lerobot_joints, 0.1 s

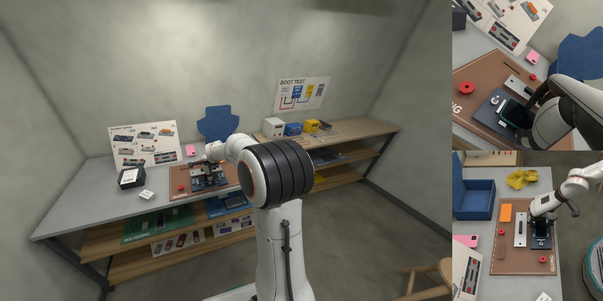R joints -5 16 107 -8 23 -3, 688 74 57, -1 0 -100, 100 6 -1, 33, tips 21 30 177, 21 103 178, 9 64 89, -14 61 79, -31 59 72. Torso joints 391. Camera 28 135 677, 81 -21 -55, -25 -97 0
{"j1.pos": -5.0, "j2.pos": 15.8, "j3.pos": 107.3, "j4.pos": -8.2, "j5.pos": 23.5, "j6.pos": -2.7, "grip.pos": 24, "thumb_x.pos": 21.0, "thumb_y.pos": 29.6, "thumb_z.pos": 176.5, "index_x.pos": 21.2, "index_y.pos": 103.4, "index_z.pos": 178.1, "middle_x.pos": 9.2, "middle_y.pos": 64.1, "middle_z.pos": 88.8, "ring_x.pos": -14.4, "ring_y.pos": 60.8, "ring_z.pos": 79.2, "little_x.pos": -31.3, "little_y.pos": 59.3, "little_z.pos": 71.8, "t1.pos": 391.1}

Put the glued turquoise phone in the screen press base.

{"j1.pos": -5.1, "j2.pos": 16.0, "j3.pos": 107.4, "j4.pos": -8.3, "j5.pos": 23.1, "j6.pos": -2.4, "grip.pos": 13, "thumb_x.pos": 21.5, "thumb_y.pos": 42.8, "thumb_z.pos": 174.5, "index_x.pos": 22.6, "index_y.pos": 90.6, "index_z.pos": 175.3, "middle_x.pos": 9.3, "middle_y.pos": 64.2, "middle_z.pos": 88.6, "ring_x.pos": -14.9, "ring_y.pos": 60.7, "ring_z.pos": 79.5, "little_x.pos": -30.6, "little_y.pos": 59.3, "little_z.pos": 71.8, "t1.pos": 391.1}
